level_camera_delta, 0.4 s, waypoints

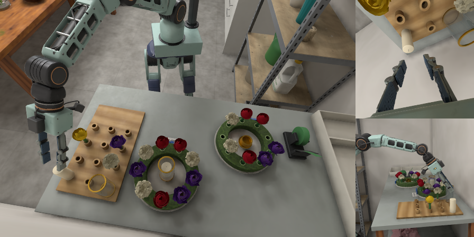R -368 551 179, -21 82 -53, 93 0 -37, 49. Base. Camera 716, 4 85 53, 100 -4 0

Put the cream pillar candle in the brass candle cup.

R487527499500501500500 B500500500
